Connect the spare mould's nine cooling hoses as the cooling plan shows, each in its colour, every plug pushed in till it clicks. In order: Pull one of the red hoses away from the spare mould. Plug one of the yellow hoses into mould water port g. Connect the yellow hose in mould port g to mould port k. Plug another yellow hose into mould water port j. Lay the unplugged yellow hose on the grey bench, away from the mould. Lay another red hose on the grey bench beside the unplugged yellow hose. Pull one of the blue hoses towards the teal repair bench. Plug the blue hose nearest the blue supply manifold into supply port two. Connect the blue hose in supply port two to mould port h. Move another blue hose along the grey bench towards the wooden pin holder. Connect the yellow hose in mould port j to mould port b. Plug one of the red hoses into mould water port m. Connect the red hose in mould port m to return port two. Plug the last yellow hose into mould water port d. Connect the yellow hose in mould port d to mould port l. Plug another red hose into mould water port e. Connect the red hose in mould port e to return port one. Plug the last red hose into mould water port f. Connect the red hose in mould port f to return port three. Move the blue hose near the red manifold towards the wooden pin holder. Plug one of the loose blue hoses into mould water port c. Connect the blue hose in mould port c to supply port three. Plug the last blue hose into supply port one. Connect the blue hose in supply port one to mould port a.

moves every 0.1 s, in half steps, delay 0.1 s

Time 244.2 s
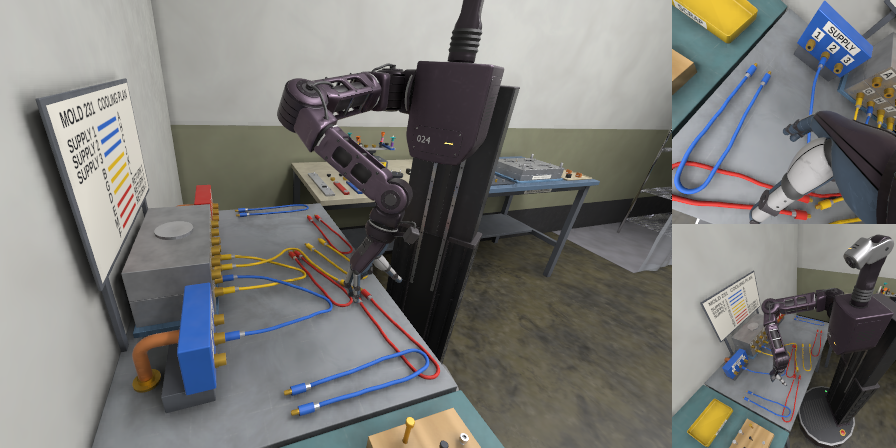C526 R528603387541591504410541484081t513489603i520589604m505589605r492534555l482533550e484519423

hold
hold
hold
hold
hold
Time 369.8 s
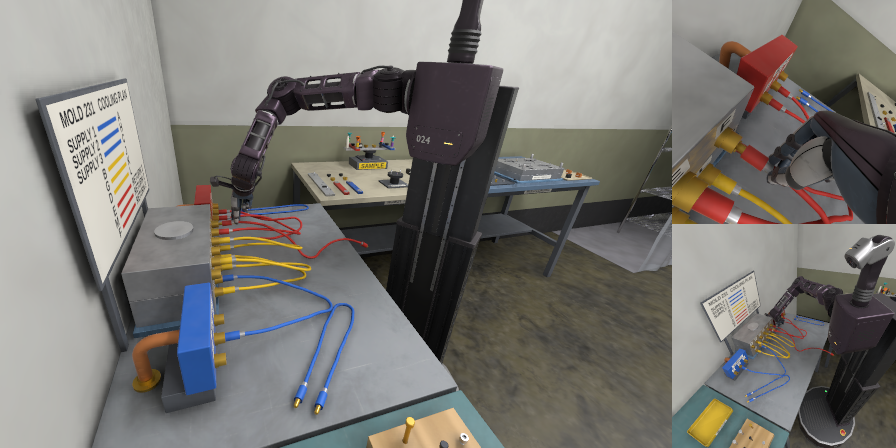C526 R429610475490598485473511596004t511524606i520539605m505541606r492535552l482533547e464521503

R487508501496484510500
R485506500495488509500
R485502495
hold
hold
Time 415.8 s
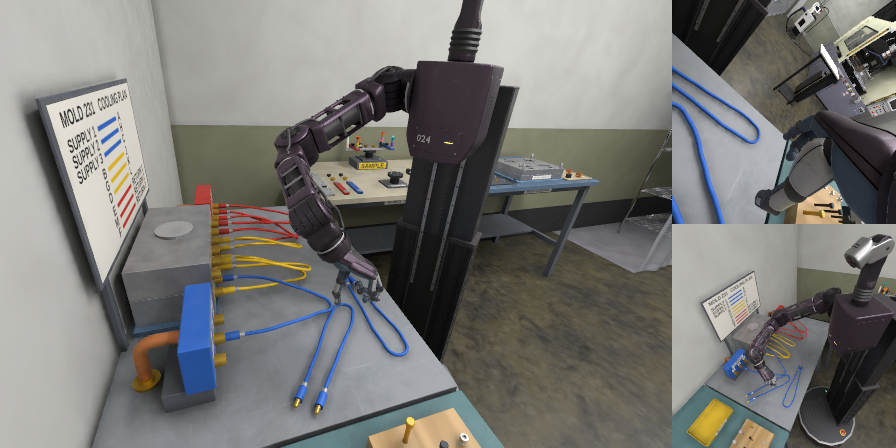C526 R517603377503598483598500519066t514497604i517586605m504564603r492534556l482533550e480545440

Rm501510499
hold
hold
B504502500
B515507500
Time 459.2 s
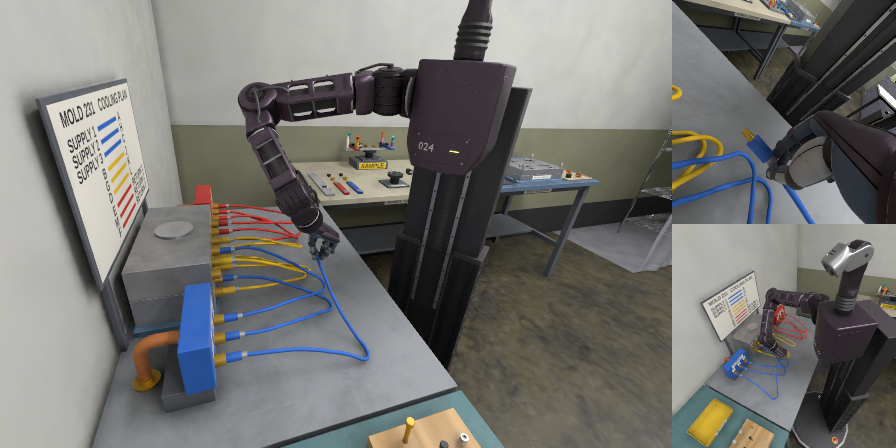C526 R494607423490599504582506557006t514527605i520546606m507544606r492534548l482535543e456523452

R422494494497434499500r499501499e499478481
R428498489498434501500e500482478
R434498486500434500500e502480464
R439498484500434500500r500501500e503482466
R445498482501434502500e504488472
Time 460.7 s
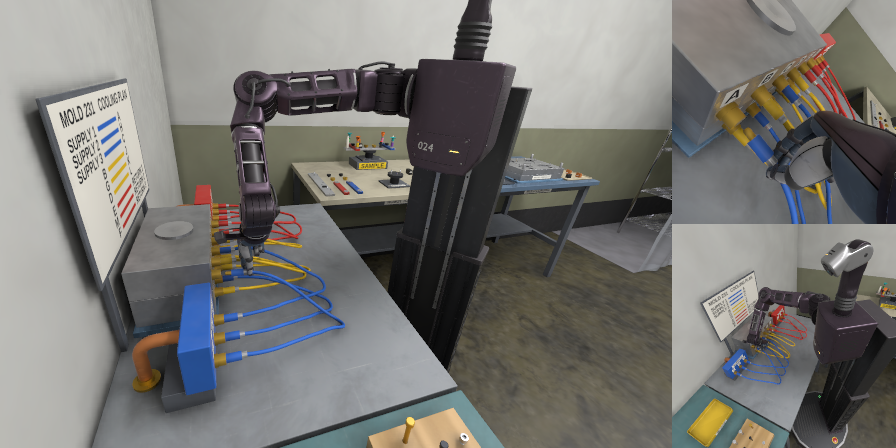C526 R453613412507599491455511589005t514527605i520546606m506543606r491536547l482535542e457518439

R503498501t501525490i498489495m498488493
Rt500518494i499492497m498492496
Rt499516495i499493497m499493496
hold
hold
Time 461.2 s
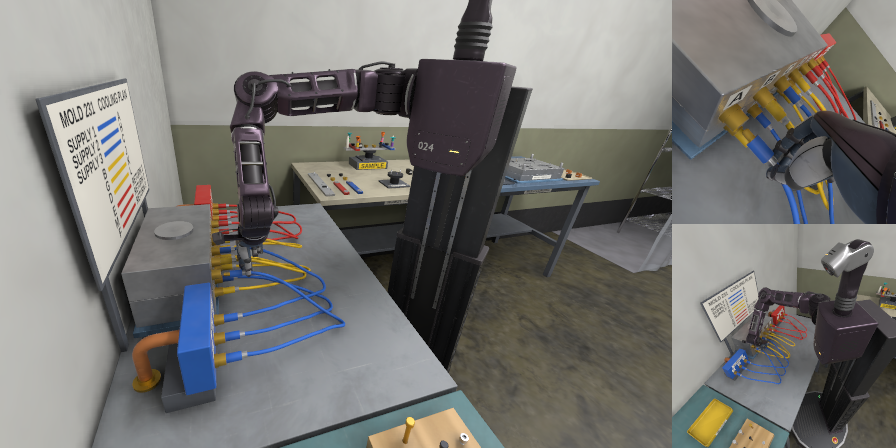C526 R453614412506599491456511589005t514527605i521546606m505543606r491536547l482535542e457518439

R500496500
R497492499
R495494498
R495496498
R495498498
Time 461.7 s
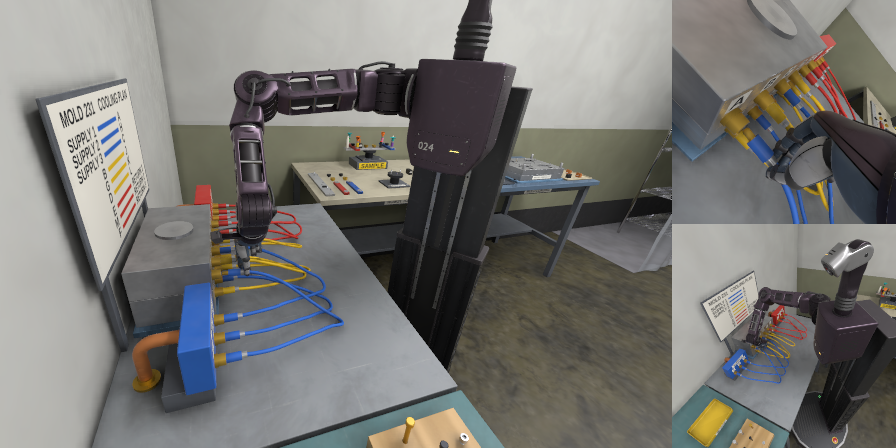C526 R452613412506599491456511589006t515527605i521546606m506543606r491536547l482535542e457517439

R492498497
hold
Rt500518495m498492496
Rt500520493i498492497m498491495
Rt500522492i497491496m498490494
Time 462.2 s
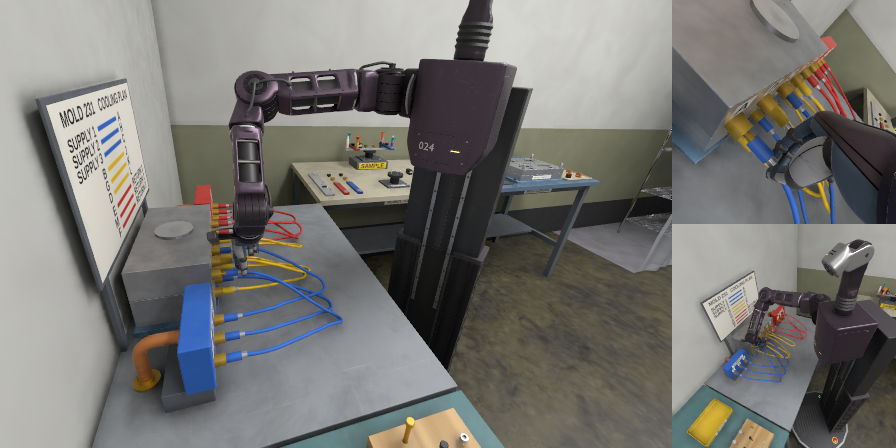C526 R451613411506599491456511589006t514527605i521546605m506543606r491536547l482535542e457518439

R497498499t501525490i497489496m499488493
R491496495501498497500t502527488i497488495m501487492
R483494490502498495500t502525490i498489496m502489494
R478496488502500495500t501527489i497488495m498487493
R476498488t502529488i497487495m499487492
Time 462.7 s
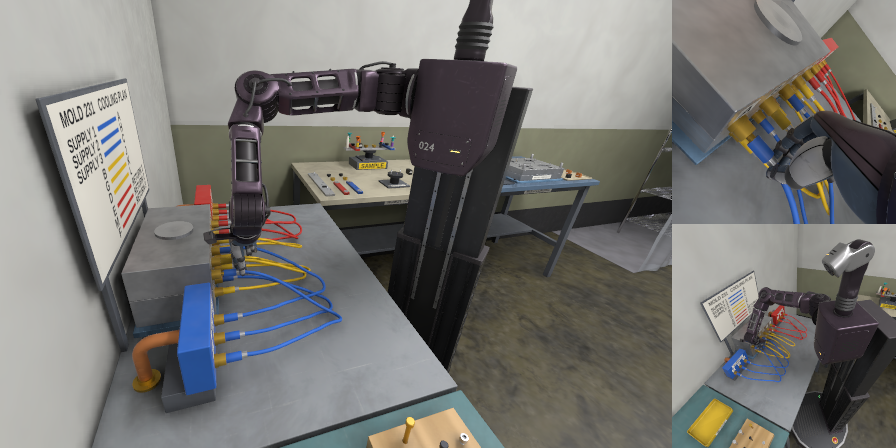C526 R449612411509599492455511589005t514527605i520546606m505543606r491536547l482535542e458518438

R471498488
R469498487m498487492
R476500488i498487494
hold
hold
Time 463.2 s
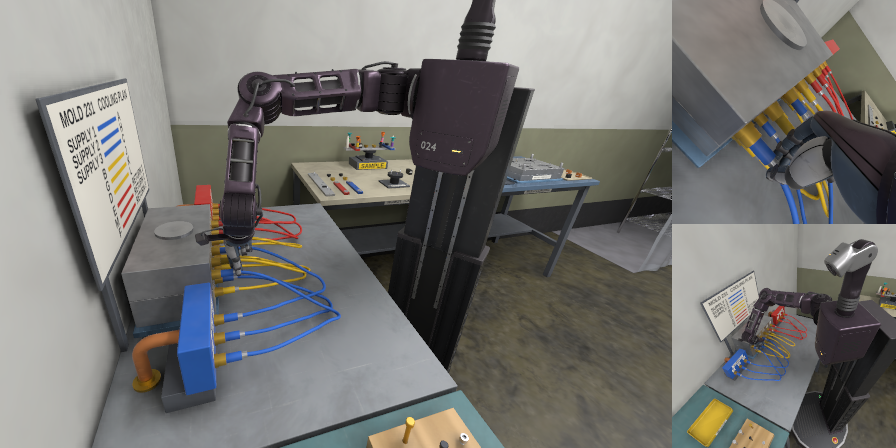C526 R447612410511599493456511589005t514526606i519546606m505542606r491536547l482535542e458519438

R485500489499500503500t502527489i498489495m499490493l500500501
R491498493500500500500t500514495i499499498m500500497r500500502l500500502
R498498496t499499498i500509500m500512499r500497505l500499504
R504498498t499493499i500512500m500516499r500498507
R505496502t500492499i500513500m500516500l500499503
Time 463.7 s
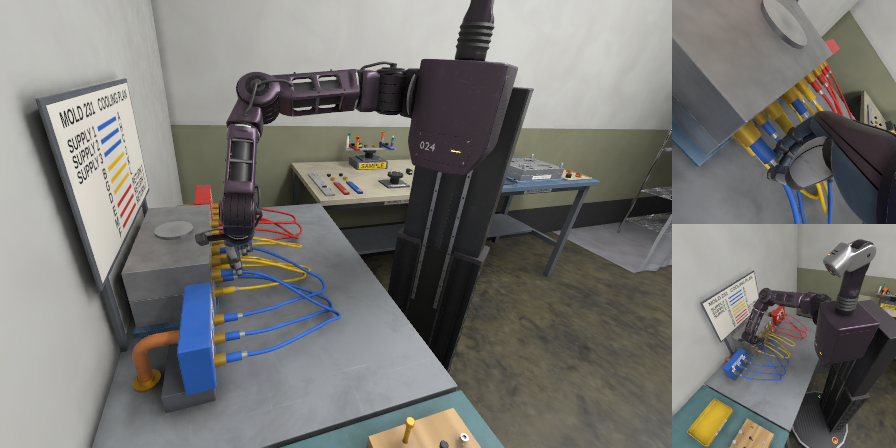C526 R448612410512599494456511589007t513527605i520548605m505545605r491535549l481535544e458518438

R505494502t500493500m500508500r500500504
R505484502t500497500i500502500l500500501
R503474503500498500500t500500501l500500501
R506458504500492500500t500501500l500500501
R512444508498484501500t500498500i500502500m500502500
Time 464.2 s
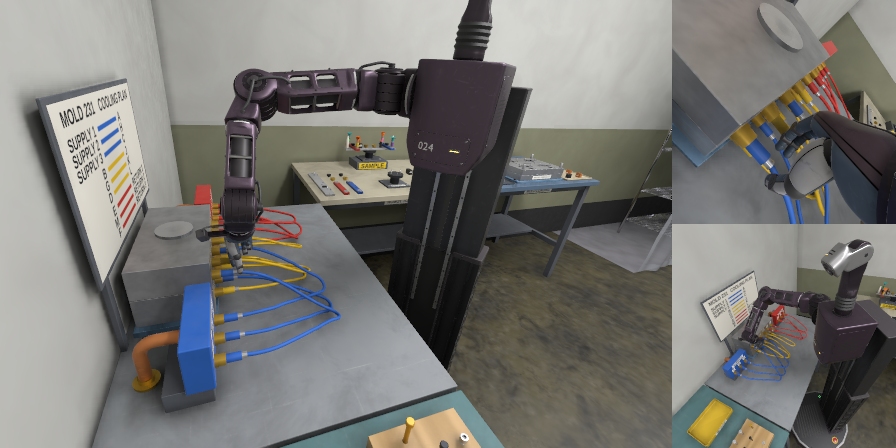C526 R448609411511599493455511589028t512519604i520559605m505559605r492534555l481534548e457516440

R529436523493470499500l501499502
R545440535485462495500t500494500i500506500m500505500
R552448548475464493500t500494500i500505500m500505500
R553460554469472489500t500495500i500505500m500505500
R551466555467478483500t500493500i500507500m500507500
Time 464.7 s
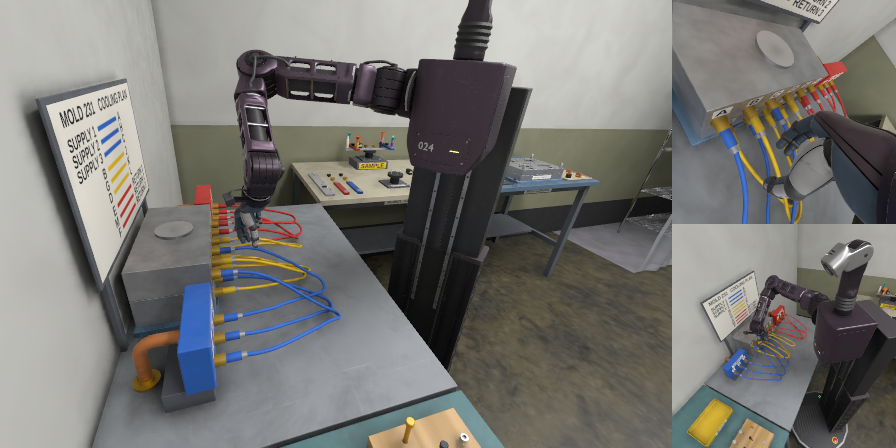C526 R456594417516598486435521573037t512515605i520564605m505564605r492534555l482533550e455506459

R552468556468480481500t500495500i500505500e545538665
R551468555468482481500t500491500i500509500m500509500e568552664
R548470554470484480500t500495500i500504500m500504500e580546644
R540474544475486482500t500492500i500507500m500508500e577524611
R527482534484490487500m500505500e559506575
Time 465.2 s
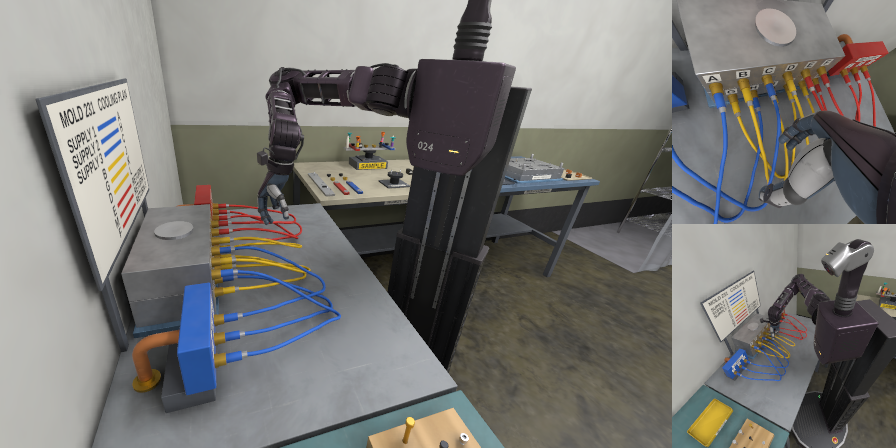C526 R469585431536586463429551549056t512505605i520574605m505574605r492534556l482533550e469515500

R515490515492494492500i500504500
R505496502498498496500
hold
hold
hold
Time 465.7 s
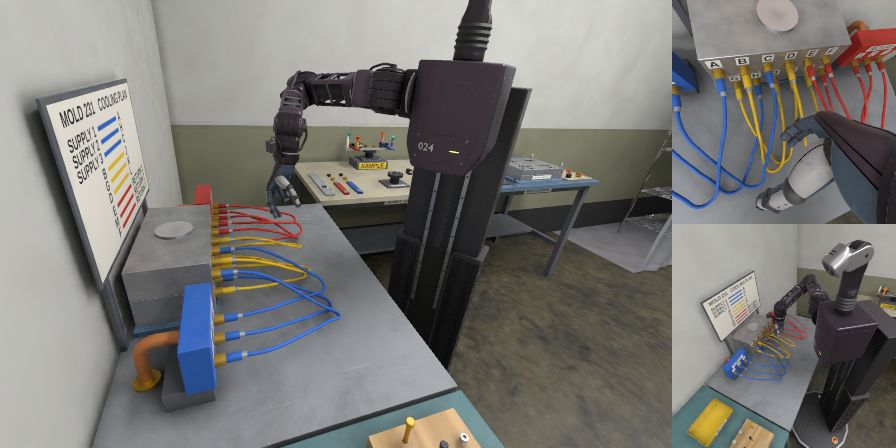C526 R473582436543580458430559541066t512500605i520578605m505578605r492534556l482533550e477516510

hold
hold
hold
hold
hold
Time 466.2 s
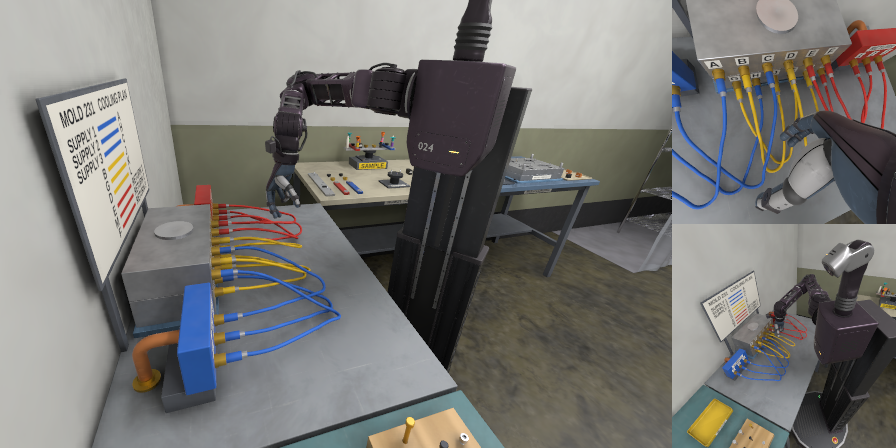C526 R473582436543580458430559541066t512500605i520578605m505578605r492534556l482533550e477516510

hold
hold
hold
hold
hold
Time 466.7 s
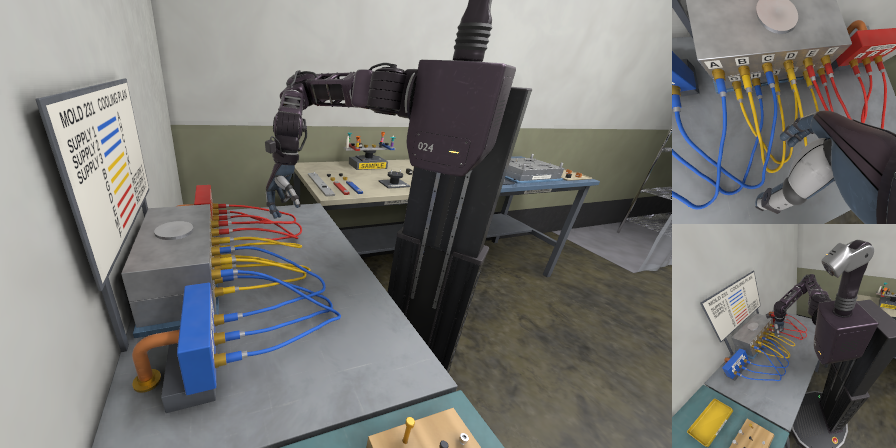C526 R473582436543580458430559541066t512500605i520578605m505578605r492534556l482533550e477516510

done
